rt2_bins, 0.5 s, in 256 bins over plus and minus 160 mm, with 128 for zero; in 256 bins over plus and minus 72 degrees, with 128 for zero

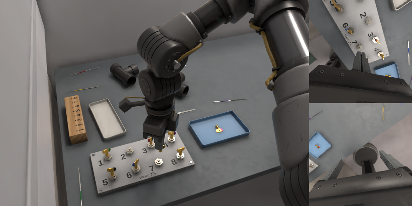R 457 7 230, 0 0 -100, 0 -100 0, 110. L 348 487 91, 0 0 -100, 96 -27 0, 2. Camera -122 464 637, 76 6 -65, 6 -100 -1

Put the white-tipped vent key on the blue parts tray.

0 128 128 128 128 128 128 0 185 67 146 128 128 128 254
